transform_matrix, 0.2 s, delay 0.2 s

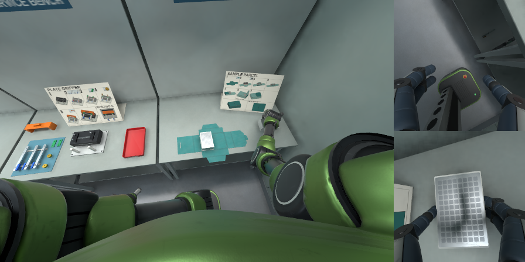R 586 -630 39, 1 -43 -90, -99 11 -7, 77, tips 0 -46 145, 12 48 146, -12 49 146. L 166 330 88, 15 22 -97, 82 -57 0, 88, tips 0 53 145, 12 -52 147, -12 -52 146. Base. Camera 99 -10 892, 49 -6 -87, -12 -99 0
right matrix: -0.130 -0.991 0.011 0.586 -0.897 0.113 -0.428 -0.630 0.423 -0.065 -0.904 0.039; gripper: 0.077; thumb: 0.000 -0.046 0.145; index: 0.012 0.048 0.146; middle: -0.012 0.049 0.146
left matrix: 0.551 0.821 0.148 0.166 0.792 -0.571 0.216 0.330 0.262 -0.002 -0.965 0.088; gripper: 0.088; thumb: 0.000 0.053 0.145; index: 0.012 -0.052 0.147; middle: -0.012 -0.052 0.146
base: 0.000 0.000 0.000

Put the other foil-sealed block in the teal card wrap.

right matrix: -0.131 -0.991 0.013 0.585 -0.897 0.113 -0.428 -0.630 0.423 -0.067 -0.904 0.054; gripper: 0.062; thumb: 0.000 -0.011 0.138; index: 0.012 0.018 0.142; middle: -0.012 0.017 0.142
left matrix: 0.551 0.821 0.148 0.166 0.792 -0.571 0.215 0.330 0.261 -0.001 -0.965 0.088; gripper: 0.081; thumb: 0.000 0.048 0.145; index: 0.012 -0.048 0.147; middle: -0.012 -0.047 0.146
